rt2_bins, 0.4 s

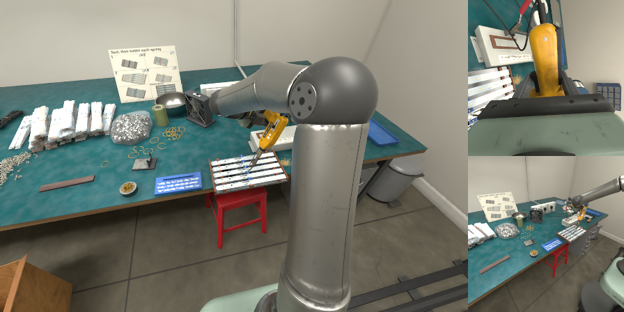R 594 -119 237, 32 -81 -50, -8 -54 84, 57. Base. Camera 13 133 640, 70 -14 -70, -20 -98 0

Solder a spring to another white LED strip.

0 127 126 120 128 128 128 145 128 128 128
